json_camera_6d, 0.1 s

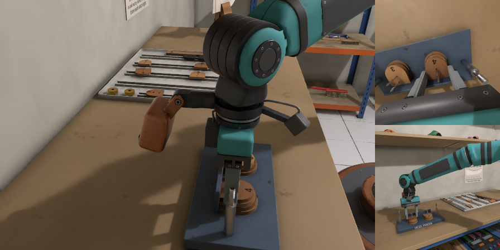R 71 97 564, -1 87 49, -16 48 -86, 50. Camera 1213, 1 -87 -48
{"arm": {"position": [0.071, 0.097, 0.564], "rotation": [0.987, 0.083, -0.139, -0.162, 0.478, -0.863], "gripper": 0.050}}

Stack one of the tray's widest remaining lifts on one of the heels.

{"arm": {"position": [0.071, 0.098, 0.564], "rotation": [0.987, 0.083, -0.139, -0.162, 0.479, -0.863], "gripper": 0.061}}
